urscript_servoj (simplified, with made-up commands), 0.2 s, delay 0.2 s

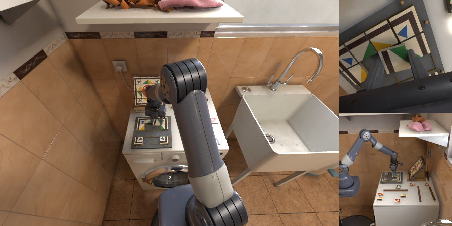R joints -19 48 79 -1 53 34, 535 161 60, 0 -1 -100, -25 -97 1, 44. Torso joints 538. Base. Camera 20 145 711, 66 -7 -75, -11 -99 0
servoj([-0.3298, 0.8355, 1.3773, -0.0097, 0.9305, 0.5892])
rq_move(153)
set_torso([0.538])
set_base([0.000, 0.000, 0.0000])

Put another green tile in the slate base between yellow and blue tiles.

servoj([-0.5367, 0.8357, 1.3795, 0.0003, 0.9237, 0.6338])
rq_move(164)
